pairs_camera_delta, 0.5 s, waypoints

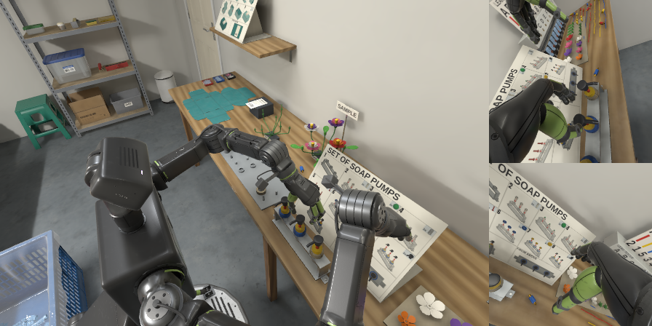R 310 184 638, 9 76 65, 89 -35 29, 96, tips 15 -12 123, 21 106 124, 4 106 125, -13 107 122, -28 104 102. L 182 160 821, 11 76 64, -82 -29 49, 48, tips 15 -15 124, 24 -78 126, 7 -79 125, -10 -40 65, -22 -39 59. Base. Camera 849, -9 -76 -65

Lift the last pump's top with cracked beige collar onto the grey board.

R: position x=+1 y=+1 z=+0 | L: position x=+36 y=+56 z=-40 rotation rx=+0.1 ry=-0.9 rz=+1.2 grip=+3 thumb thumb_x=+0 thumb_y=+2 thumb_z=+0 index index_x=+0 index_y=-2 index_z=+0 middle middle_x=+0 middle_y=-1 middle_z=+0 ring ring_x=+0 ring_y=+0 ring_z=+0 little little_x=+1 little_y=+0 little_z=+0 | base forward=+0 left=+0 turn_left=+0.0
